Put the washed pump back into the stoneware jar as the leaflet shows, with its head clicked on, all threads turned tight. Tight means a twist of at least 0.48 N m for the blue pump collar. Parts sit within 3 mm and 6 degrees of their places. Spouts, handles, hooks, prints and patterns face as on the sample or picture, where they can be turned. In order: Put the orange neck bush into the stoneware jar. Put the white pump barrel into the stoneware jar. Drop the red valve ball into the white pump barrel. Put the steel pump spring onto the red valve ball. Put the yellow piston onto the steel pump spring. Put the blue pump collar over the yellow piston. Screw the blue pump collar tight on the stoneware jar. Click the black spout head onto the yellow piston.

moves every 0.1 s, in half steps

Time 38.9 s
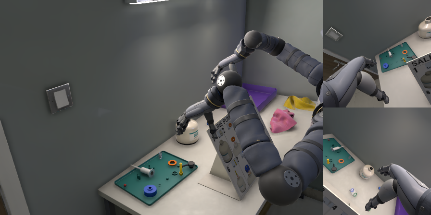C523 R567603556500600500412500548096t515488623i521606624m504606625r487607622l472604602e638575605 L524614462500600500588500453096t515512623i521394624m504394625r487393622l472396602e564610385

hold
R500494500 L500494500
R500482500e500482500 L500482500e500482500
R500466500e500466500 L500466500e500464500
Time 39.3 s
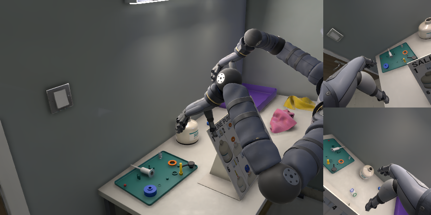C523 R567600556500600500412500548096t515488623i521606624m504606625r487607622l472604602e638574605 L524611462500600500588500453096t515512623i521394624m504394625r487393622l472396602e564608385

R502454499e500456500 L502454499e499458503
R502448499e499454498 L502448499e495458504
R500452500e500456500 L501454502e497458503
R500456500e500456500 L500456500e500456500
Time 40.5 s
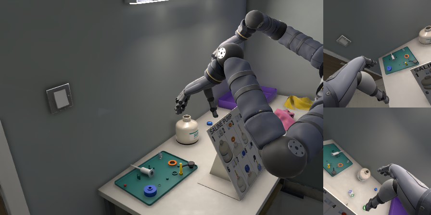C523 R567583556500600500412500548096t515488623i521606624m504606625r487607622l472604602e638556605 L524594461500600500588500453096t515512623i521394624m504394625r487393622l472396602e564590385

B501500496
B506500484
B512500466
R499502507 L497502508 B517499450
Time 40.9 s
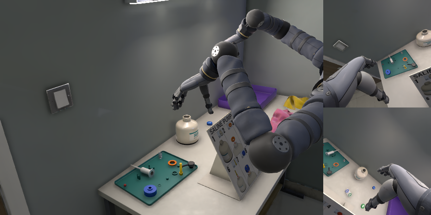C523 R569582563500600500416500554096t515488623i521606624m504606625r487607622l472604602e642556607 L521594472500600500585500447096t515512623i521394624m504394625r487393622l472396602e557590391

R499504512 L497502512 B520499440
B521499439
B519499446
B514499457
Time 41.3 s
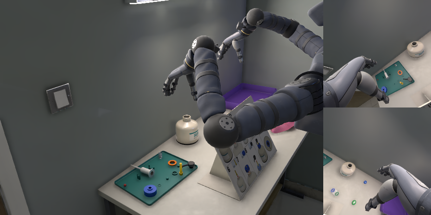C523 R578583586500600500426500568096t515488623i521606624m504606625r487607622l472604602e658556615 L514594505500600499574499433096t515512623i521394624m504394625r488393622l472396602e535590418

B508500474
L501498492
R500498493 L501498492
hold
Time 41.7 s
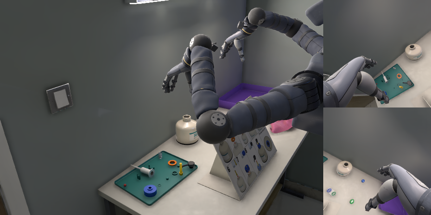C523 R580583588500600500428500570096t515488623i521606624m504606625r487607622l472604602e662556616 L514594509500600500572500431096t515512623i521394624m504394625r487393622l472396602e531590425

hold
L500500503
hold
hold
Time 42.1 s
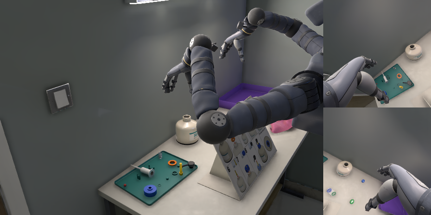C523 R580583588500600500428500570096t515488623i521606624m504606625r487607622l472604602e662556616 L514594509500600500572500431096t515512623i521394624m504394625r487393622l472396602e531590424

hold
hold
hold
hold
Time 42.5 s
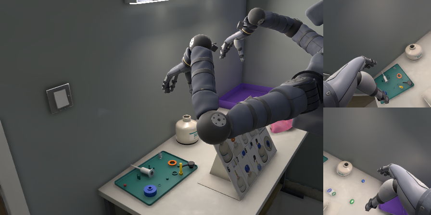C523 R580583588500600500428500570096t515488623i521606624m504606625r487607622l472604602e662556616 L514594508500600500572500431096t515512623i521394624m504394625r487393622l472396602e531590424

Li499500500m500513500r500505501
Li497500500m500539491r500528499l501515506
Li495500500m501556468r501560478l505546502
Li495500500m502546454r502559452l507563478
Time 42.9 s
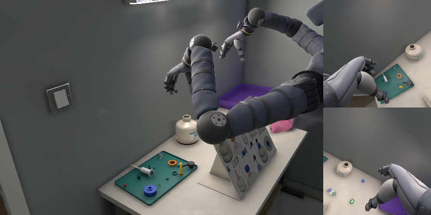C523 R580583588500600500428500570096t515488623i521606624m504606625r487607622l472604602e662556616 L514594508500600500572500431078t515512623i517395624m505444605r486441612l474428608e531590424

Lm502523460r504534448l506547454
Lm501506479l503519458
Lr500500488l501500477
Lr500500497l500499494
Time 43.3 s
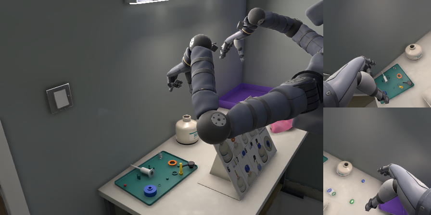C523 R580583588500600500428500570096t515488623i521606624m504606625r487607622l472604602e662556616 L514594509500600500572500431072t515512623i515395624m506456575r490460567l479461561e531590424

Lm500500499l501500498
Lr500500499l500500499
hold
Rt500499500i500502500 Ll500500499
Rt500493497i500508496m500504498r500502499
Rt500485492i500515492m500513493r500509495l500505497
Rt501480488i500520487m500516489r500517489l499509494
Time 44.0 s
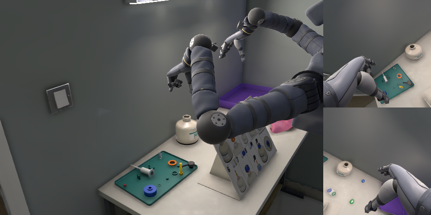C523 R580583588500600500428500570096t515481620i521610622m504611623r487609620l472605602e662556616 L514594508500600500572500431072t515512623i515395624m506456574r490460566l479461560e531590424

Rt499483487i500519485m500516488r500518487l498516486
Rm500511491r500512491l498516484
Rt500495494m500508493r500508493
Rr500505496
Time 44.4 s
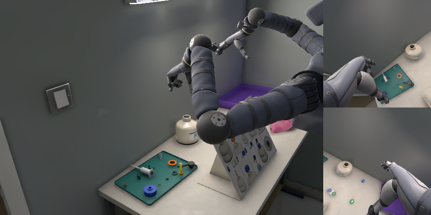C523 R580583588500600500428500570096t514464607i521629608m504628610r487628607l471621588e662556616 L514594509500600500572500431072t515512623i515395624m506456574r490460566l479461560e531590424

Ri500501499
Rl499503496
Rl499503496
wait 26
R499502498
R496508495497496500500
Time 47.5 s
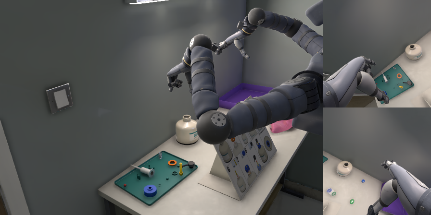C523 R580583588500600500428500570096t515463606i521630607m504630608r487631605l470623586e662556616 L514594508500600500572500431072t515512623i515395624m506456574r490460566l479461560e531590424

R492516489493492498500e498504501
R489526483488488497500e498506501
R483534475485484497500e497510502
R480544467480480497500e495514504
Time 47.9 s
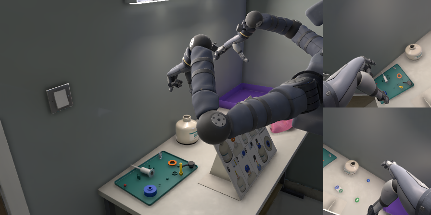C523 R577588584503600492422507563096t515463606i521630607m504630608r487631605l470623586e661557616 L514594508500600500572500431072t515512623i515395624m506456574r490460566l479461560e531590424

R477550460476476498500e496516505
R476554453470474500500e496520505
R477556447466474501500e495526506
R475556444462476503500e495526506
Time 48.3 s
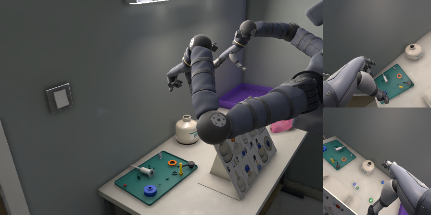C523 R572600573507596472412519544096t515463606i521630607m504630608r487631605l470623586e660562617 L514594508500600500572500431072t515512623i515395624m506456574r490460566l479461560e531590424

R472554441458478507500e494526505
R472548441453480511500e495532506
R470544445453486514500e495532506
R466538453452494516500e494532505
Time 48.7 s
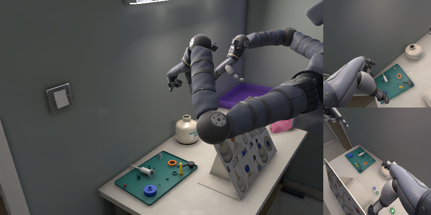C523 R566610559507582443406524523096t515463606i521630607m504630608r487631605l470623586e658568619 L514594508500600500572500431072t515512623i515395624m506456574r490460566l479461560e531589424

R464534462453500521500e496536505
R459532476454508522500e495536504
R454532492457516523500e498534504
R453534508461524525500e497534502
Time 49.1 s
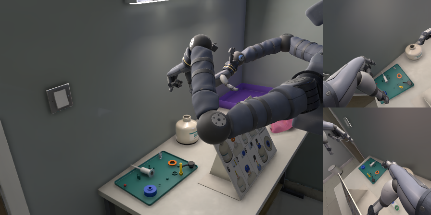C523 R556616552493558419403516520096t515463606i521630607m504630608r487631605l470623586e657575619 L514594508500600500572500431072t515512623i515395624m506456574r490460566l479461560e531590424

R455540527467532523500e500534503
R458546544473538521500e501534502
R464552555481542517500
R471558565487544512500e500530500
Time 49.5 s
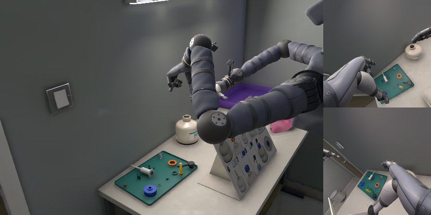C523 R546626561463537415410507543096t515463606i521630607m504630608r487631605l470623586e656583620 L514594509500600500572500431072t515512623i515395624m506456574r490460566l479461560e531589424

R479562571491544512500
R488566577498546507500
R499566574502544503500e499518498
R506564571504540499500
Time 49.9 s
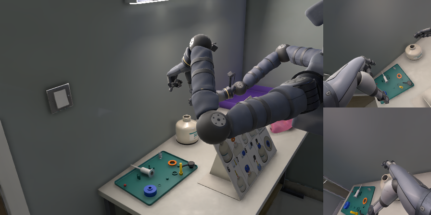C523 R542640578435532431429504570096t515463606i521630607m504630608r487631605l470623586e656589620 L514594509500600500572500431072t515512623i515395624m506456574r490460566l479461560e531590424

R513564566506538498500
R515554559506532498500
R518548549508526497500
R516536541508522497500
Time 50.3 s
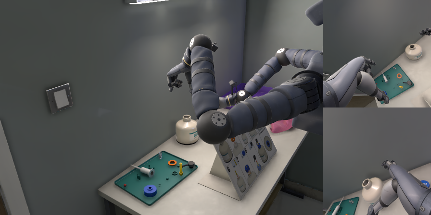C523 R545652592421536451448501585096t515463606i521630607m504630608r487631605l470623586e657593619 L514594509500600500572500431072t515512623i515395624m506456574r490460566l479461560e531589424

R513528527505516496500
R511516517503510498500
R503508508
R501502502
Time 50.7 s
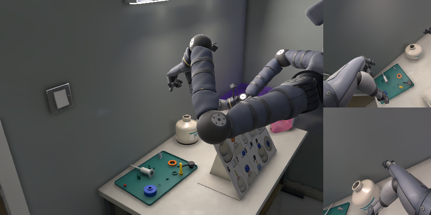C523 R547657596418539459455500589096t515463606i521630607m504630608r487631605l470623586e657595619 L514594508500600500572500431072t515512623i515395624m506456574r490460566l479461560e531589424

hold
hold
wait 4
L501502502500502500500
L501508504496506498500
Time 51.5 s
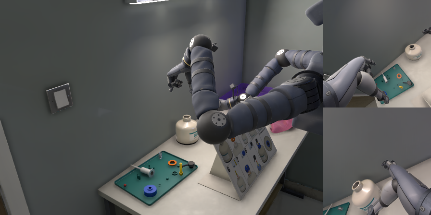C523 R547657596418539459455500589096t515463606i521630607m504630608r487631605l470623586e657594619 L514594509500600499571499430072t515512623i515395624m506456574r490460566l479461560e531590424

L503518510494514495500
L505528516492524493500e498498504
L506538521488532491500e496496505
L508546524489540488500e494498515
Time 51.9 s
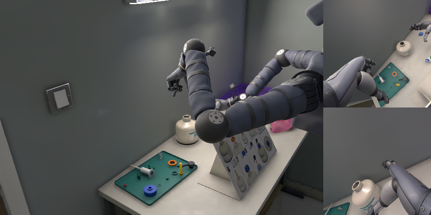C523 R547657596418539459455500589096t515463606i521630607m504630608r487631605l470623586e657594619 L515601512505599491555490417072t515512623i515395624m506456574r490460566l479461560e530590426

L510556530489546486500e492500516
L511562532491552484500e492498519
L510566533493554485500e491498522
R500500500 L506570531499554486500e494498515
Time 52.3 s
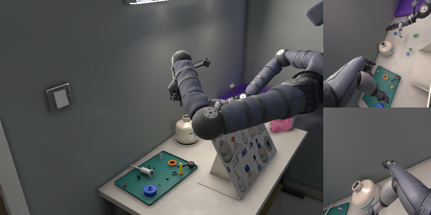C523 R547656596418539459455500589096t515463606i521630607m504630608r487631605l470623586e657594619 L517615519512598481518480404072t515512623i515395624m506456574r490460566l479461560e528590430

L505574529503552485500e494496515
L501574527507550487500e491494522
L495574526512546489500e491496524
L489574521514540492500e493496520
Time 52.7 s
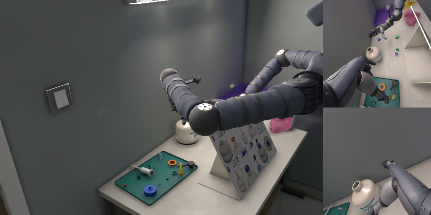C523 R547657596418539459455500589096t515463606i521630607m504630608r487631605l470623586e657595619 L517632525515597482480486403072t515512623i515395624m506456574r490460566l479461560e526589435

L481574517518534497500e493494520
L476570511518530501500e493492520
L469566506516524505500e495494516
L467560503514518509500e495490514
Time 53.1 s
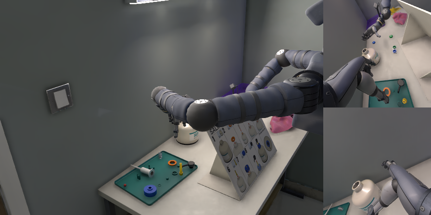C523 R547657596418539459455500589096t515463606i521630607m504630608r487631605l470623586e657594619 L511647528511599492460497408072t515512623i515395624m506456574r490460566l479461560e525587439

L464554499513514510500e495490514
L464544495510512510500e497494512
L467536493508508511500e496494511
L472528493507506510500e498494507
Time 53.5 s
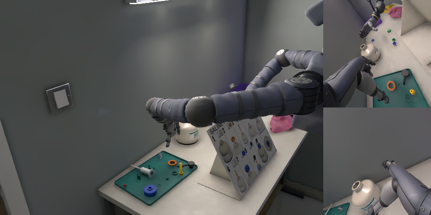C523 R547657596418539459455500589096t515463606i521630607m504630608r487631605l470623586e657594619 L503656527503600499454500411072t515512623i515395624m506456574r490460566l479461560e524585442

L481518495503504508500e501500502
L490510497502502506500
L496504498
L499502498500500500500
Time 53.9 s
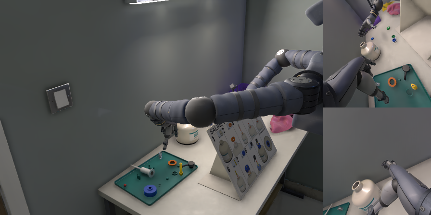C523 R547657596418539459455500589096t515463606i521630607m504630608r487631605l470623586e657594619 L501658526500600500452500412072t515512623i515395624m506456574r490460566l479461560e524586442

hold
hold
hold
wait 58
R492508496t500503502i500497502m500498502r500497503l501497503 L500512500t500498501i500506502
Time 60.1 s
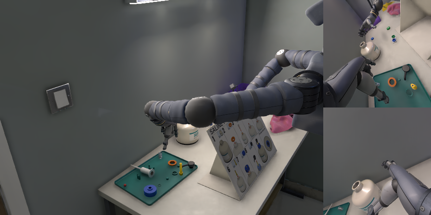C523 R547657596418539459455500589096t515463606i521630607m504630608r487631605l470623586e657594619 L501659526500600500452500412072t515512623i515395624m506456574r490460566l479461560e524586443

R483518491t500505505i500495505m500495505r500494505 L502526499t500490502i500516502
R472528483 L503538500t500488501i500516501
R464536479i500496504m500495504r500496503l500501499 L501544502t500487501i500511500e498514511
R460536478t500503502i500497502 L500548500i500510499e498514514
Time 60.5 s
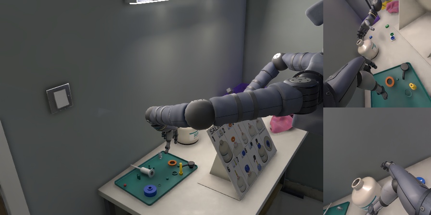C523 R541662593418539459455500589096t515468611i521625612m504625613r487625610l472618592e650600616 L501666526500600500452500412052t515501626i515412625m506456574r490460566l479461560e524589444

R460532478t500506503i500494503m500497501 L500548497i500505500e500516510
R461526479t499500500i500499500m500500501 L502546499t500497498i500505500
R467520480t500503502i500497502m500499501 L503546500t500493499i500502500
R473514485t500511506i500493503m500496501 L503536500t500499500i500505500
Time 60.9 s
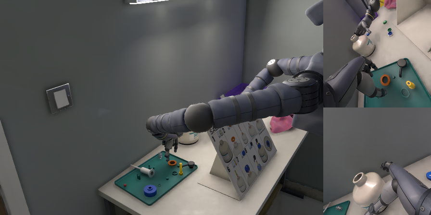C523 R533668589418539459455500589096t515471613i521621614m504623614r487624610l471619591e642605610 L501677526500600500452500412042t515494624i515418625m506456574r490460566l479461560e524593447

R481508492t500499500i500501500m500500499 L500526500t500484500i501519498m500500498r500499498l500500498
R492504496i500504498m500502499 L500512500t500496500i500499500m500501500r500499500l501500500
Li500495500m500500501r500500501
R502498499m500501500 Lt500503500m500500501l500500501
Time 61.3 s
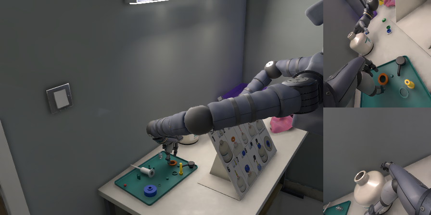C523 R530670587418539459455500589096t515471613i521622613m504623614r487624610l471619591e640606608 L501680526500600500452500412032t515486625i515422625m506457574r490459566l479461559e524595448

hold
hold
hold
L500506500
L502514499
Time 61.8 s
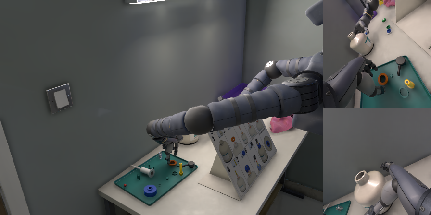C523 R530669587418539459455500589096t515470613i521623613m504623614r487624610l471619591e640606608 L501680526500600500452500412035t515488625i515419625m506457574r490460566l478461560e524596448

L503522500
L500526500
L500520500
L500512500
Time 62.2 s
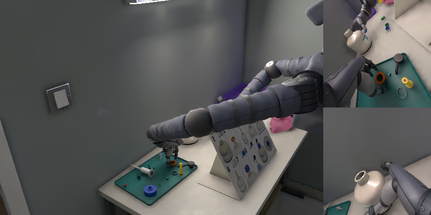C523 R530669587418539459455500589096t515470613i521623613m504623614r487624610l471619591e640606608 L501685526500600500452500412035t515488625i515419625m506457574r490460566l478461560e524598450

R500500500
hold
L500500500t500494499i500504500
Lt500493499i500505500
